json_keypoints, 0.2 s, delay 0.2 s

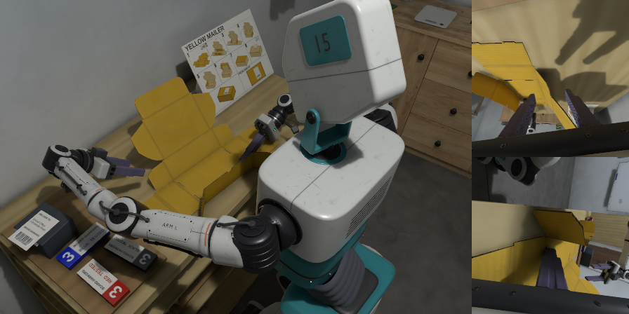R 439 -155 16, 1 88 -48, 0 48 88, 0. L 609 179 103, -8 -76 -64, 99 3 -16, 66. Base. Camera -229 599 1025, 49 -52 -70, -73 -69 0
{"right": {"points": [437.8, -260.7, 73.5, 439.3, -160.2, 7.2, 439.2, -150.6, 24.7]}, "left": {"points": [619.1, 269.7, 180.8, 651.6, 179.7, 96.7, 567.1, 177.3, 110.2]}, "base": [0.0, 0.0, 0.000]}

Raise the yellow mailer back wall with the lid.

{"right": {"points": [436.3, -259.8, 66.1, 436.9, -160.7, -2.5, 437.0, -150.8, 14.9]}, "left": {"points": [620.6, 264.1, 175.0, 653.2, 185.3, 80.3, 568.1, 186.0, 89.1]}}
